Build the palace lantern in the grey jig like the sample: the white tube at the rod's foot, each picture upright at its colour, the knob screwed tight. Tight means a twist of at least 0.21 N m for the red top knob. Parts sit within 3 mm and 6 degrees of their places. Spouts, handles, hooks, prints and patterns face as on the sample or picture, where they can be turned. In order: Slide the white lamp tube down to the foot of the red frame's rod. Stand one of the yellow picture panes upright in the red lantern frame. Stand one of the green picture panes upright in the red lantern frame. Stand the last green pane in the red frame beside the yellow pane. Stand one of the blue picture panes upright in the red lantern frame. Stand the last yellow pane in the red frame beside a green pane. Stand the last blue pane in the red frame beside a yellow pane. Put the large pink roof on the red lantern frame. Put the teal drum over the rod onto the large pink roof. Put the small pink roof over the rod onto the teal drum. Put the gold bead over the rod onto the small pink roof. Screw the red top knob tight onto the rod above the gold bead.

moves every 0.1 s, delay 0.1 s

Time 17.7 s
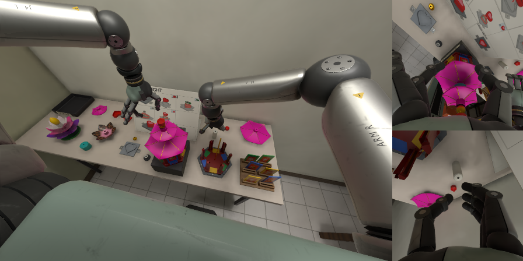C554 R529641364524590536427492568017t500482645i523517647m500516647r477516647e569540310 L447605355500600500584500554061t500545645i523399630m500466646r477399630e393513309 E513553

R502507504500503500500t500494500i500506500m500506500r500507500 L489502503500495500500
R502514507500505500500t500491500i500509500m500509500r500510500 L478506507500491500500
R502518509500507500500t500489500i500510500m500510500r500511500 L467512511500487500500
R502516508501506500500m500508500 L459516511500484501500
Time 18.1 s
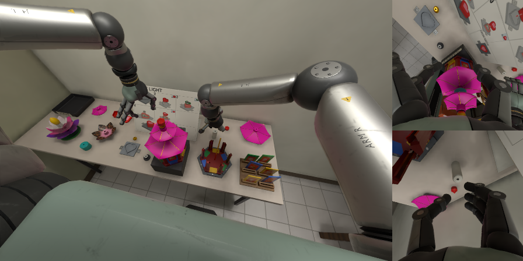C554 R530645367526590534431493572029t500476645i523523647m500523647r477523647e566543310 L439608358501600500579500562062t500541645i523397629m500462647r477397629e390515308 E513553

R501510504501504501500 L456517510500483501500
R502505501 L456518508500482501500e486515493
R502502499 L457519506501482501500e485520493
R502501499 L456519505501482501500e484524493
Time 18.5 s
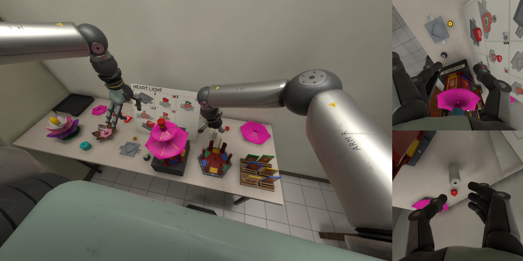C554 R530649369527590533435492575042t500469645i523528647m500529647r477529647e564547311 L420616363500600499560500580062t500541645i523397629m500461647r477397629e383522304 E513553

L455520504500483501500e487520493
L455520502500483501500e488521493
L455520500500482501500e489521493
L455520499500482500500
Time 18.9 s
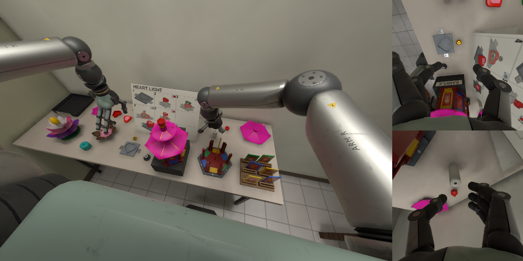C554 R531650369527590533435492575042t500469645i523529647m500529647r477529647e564548311 L400625364500600499536501593062t500541645i523397629m500461647r477397629e376532300 E513553

L456520498500483500500
L456520497500483501500e493516494
L456520495500483501500e494518495
L455521493500482501500e495518496
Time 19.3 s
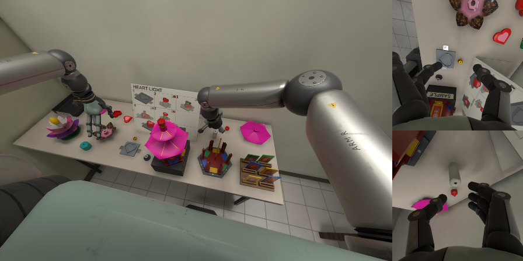C554 R531650369527590533435492575042t500469645i523529647m500529647r477529647e565548311 L380635364500600498510502599062t500541645i523397629m500461647r477397629e372540296 E513553

L457520492500482501500e497516498
L456520490500482501500
L457520489501483501500
L457520488501483500500
